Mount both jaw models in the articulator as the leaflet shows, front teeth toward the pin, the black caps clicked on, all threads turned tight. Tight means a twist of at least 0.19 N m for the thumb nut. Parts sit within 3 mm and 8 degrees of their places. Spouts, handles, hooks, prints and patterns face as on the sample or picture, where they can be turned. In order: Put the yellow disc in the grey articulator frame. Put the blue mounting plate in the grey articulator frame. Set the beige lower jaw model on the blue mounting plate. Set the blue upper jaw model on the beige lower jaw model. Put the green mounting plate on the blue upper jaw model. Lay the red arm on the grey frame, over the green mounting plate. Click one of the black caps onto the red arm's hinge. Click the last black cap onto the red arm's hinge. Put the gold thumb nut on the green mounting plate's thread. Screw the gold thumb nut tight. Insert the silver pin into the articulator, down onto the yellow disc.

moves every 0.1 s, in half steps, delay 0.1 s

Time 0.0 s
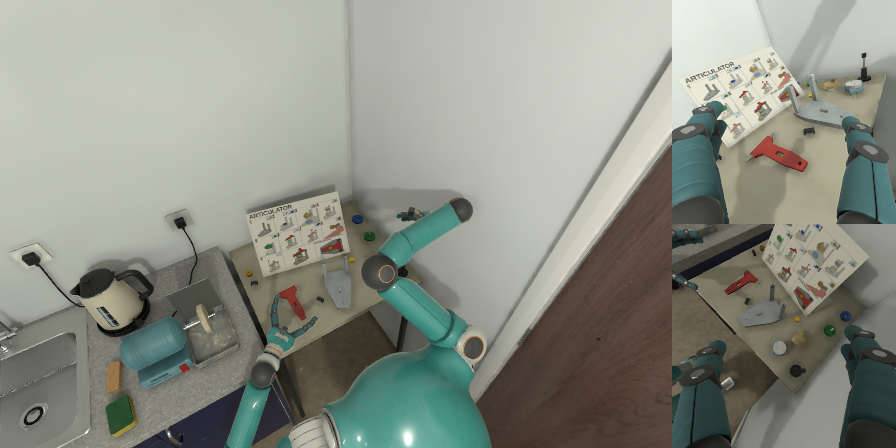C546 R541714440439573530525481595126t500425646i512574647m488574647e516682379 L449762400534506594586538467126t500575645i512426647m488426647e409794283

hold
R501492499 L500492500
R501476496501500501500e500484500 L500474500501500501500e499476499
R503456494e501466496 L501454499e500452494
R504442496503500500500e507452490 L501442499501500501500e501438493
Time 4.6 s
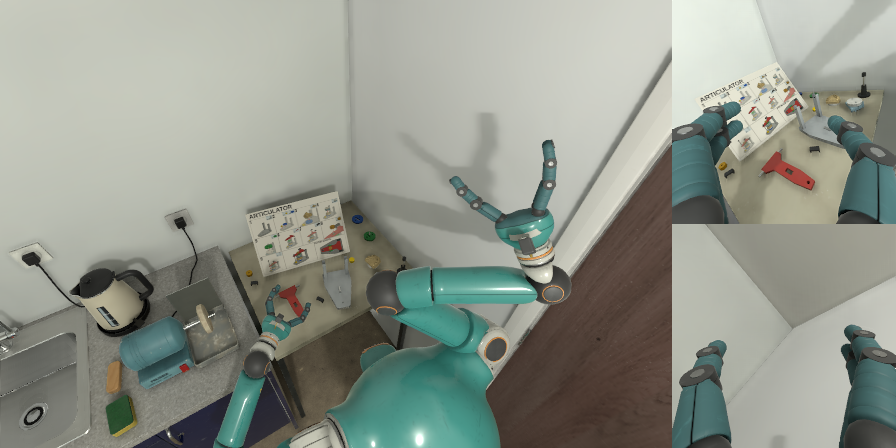C546 R562591363458423548580444479126t500425646i512574647m488574647e517660349 L449743400534507594586538466092t500557646i512448647m488448647e410769279

Lt500493500i500511500m500511500
Lt500492500i500511500m500511500
Lt500492500i500511500m500511500
Lt500491500i500512500m500512500
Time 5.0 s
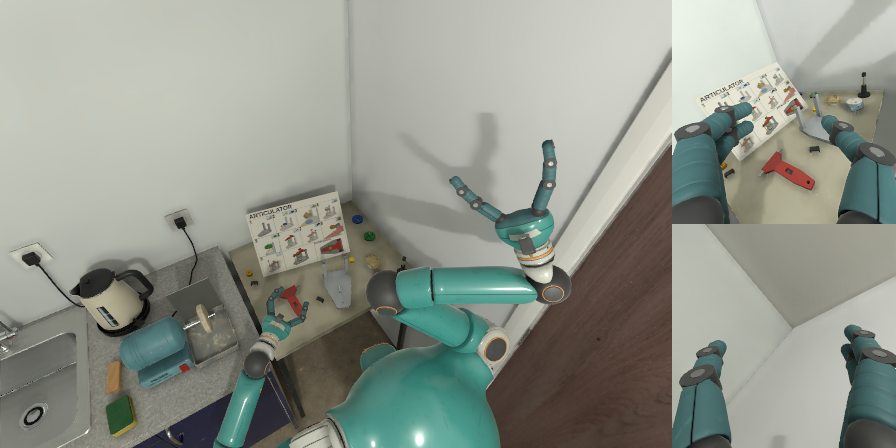C546 R562591363458423548580444479126t500425646i512574647m488574647e517660349 L449743400534507594586538466071t500549646i512460647m488460647e410769279

Lt500491500i500512500m500512500
Lt500491500i500511500m500511500
Lt500490500i500506500m500506500
Lt500489500i500504500m500504500
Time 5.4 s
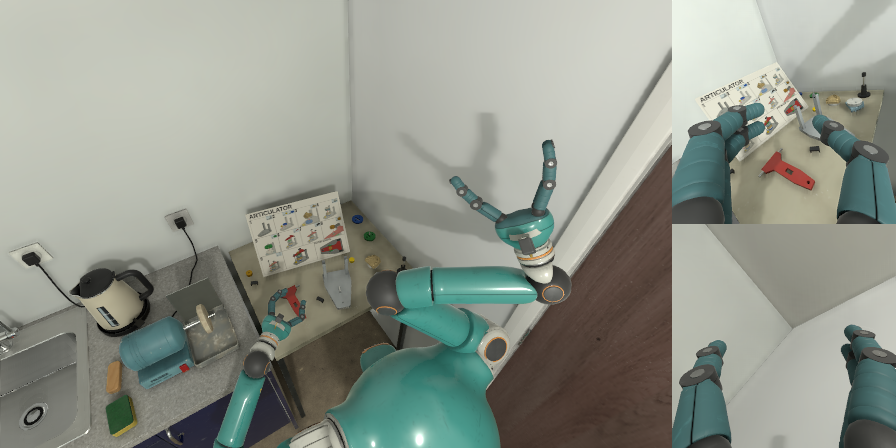C546 R562591363458423548580444479126t500425646i512574647m488574647e517660349 L449743400534507594586538466048t500538646i512473647m488473647e410769279

Lt500488500
Lt500494498i500507498m500507498
Lt500497500i500501500m500501500
Lt500497500
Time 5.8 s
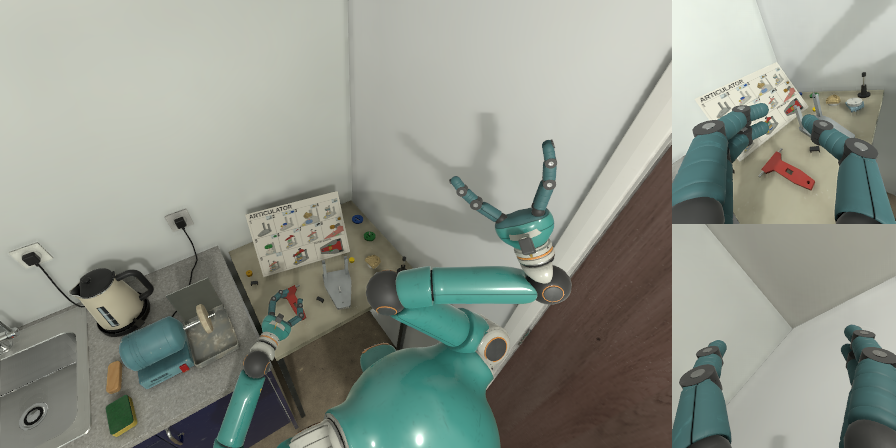C546 R562591363458423548580444479126t500425646i512574647m488574647e517660349 L449743400534507594586538466034t500528645i512477646m488477646e410769279

hold
Lt500498500
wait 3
L500502500497500497500
L500504500488500492500e490488505
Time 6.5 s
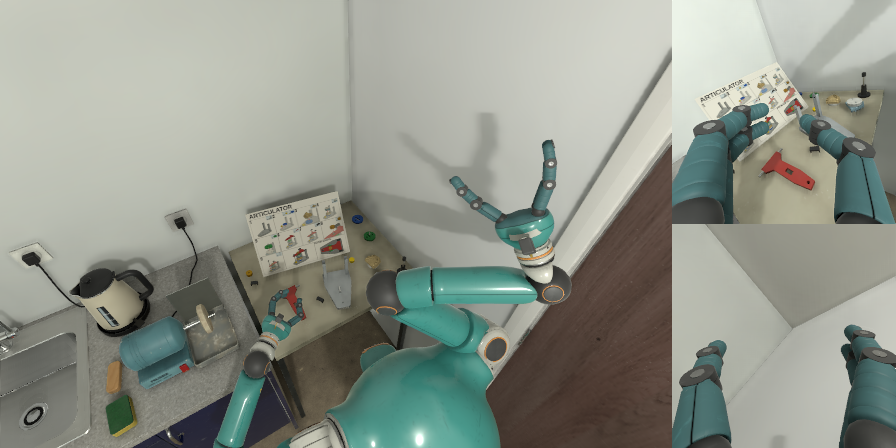C546 R562591363458423548580444479126t500425646i512574647m488574647e517660349 L449743400534507594586538466033t500526646i512475647m488475647e410769279

L499508501480500487500e480476509
L497510503471498484500e474464514
L493514502463494479500e471456517
L486512498458488474500e468446517
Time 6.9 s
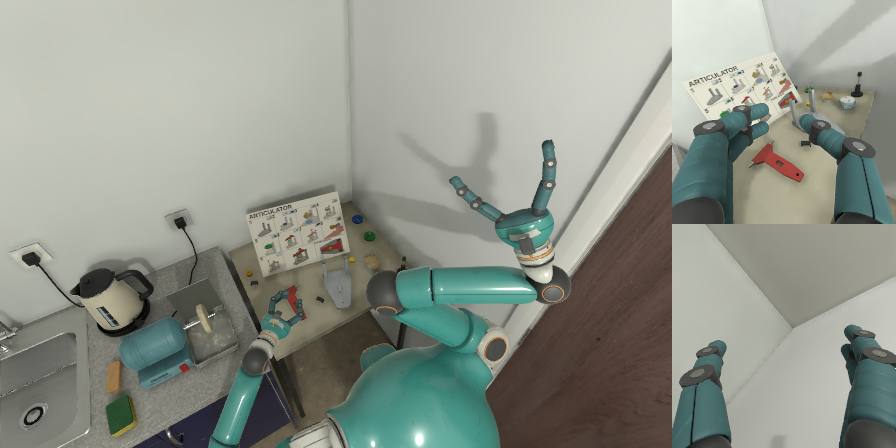C546 R562591363458423548580444479126t500425646i512574647m488574647e517660349 L449745401534519592590523462033t500526646i512475647m488475647e405762282

L479514494455482475500e469442515
L473510491454476476500e469438515
L467506486457470476500e474436514
L464506483461466477500e478440509
